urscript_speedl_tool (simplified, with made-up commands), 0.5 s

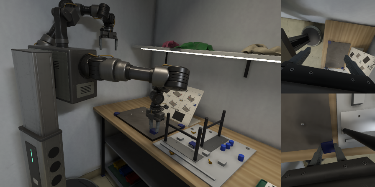R 114 499 922, 1 100 0, 71 -1 -70, 37. L -242 45 1297, 0 100 0, 83 0 55, 110. Base. Camera 573, 2 29 96, 100 -6 0

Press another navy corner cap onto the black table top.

right: speedl(in_tool([-0.019, 0.008, 0.040, 0.02, -0.01, 0.16]), a=5)
right: rq_move(192)
left: speedl(in_tool([0.000, 0.000, 0.000, 0.00, 0.00, 0.00]), a=5)
left: rq_move(0)
set_base([0.000, 0.000, 0.000])
